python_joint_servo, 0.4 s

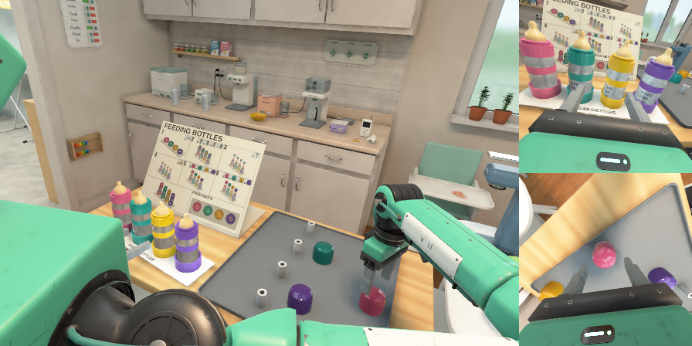R joints 120 87 -121 107 -89 89 -28, 466 -547 84, -1 0 -100, -73 68 0, 70. L joints 37 43 -78 138 146 65 76, 481 55 75, 91 -40 -10, -41 -91 -1, 77. Torso joints 617. Base. Camera -109 -344 585, 90 13 -42, 17 -98 6
right.servo_j([2.103, 1.517, -2.120, 1.863, -1.555, 1.551, -0.482])
right.gripper.move(0.070)
left.servo_j([0.638, 0.742, -1.359, 2.410, 2.547, 1.133, 1.326])
left.gripper.move(0.077)
torso.move(0.617)
base.move(0.000, 0.000, 0.000)

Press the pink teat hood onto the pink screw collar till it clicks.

right.servo_j([2.091, 1.521, -2.124, 1.852, -1.563, 1.539, -0.520])
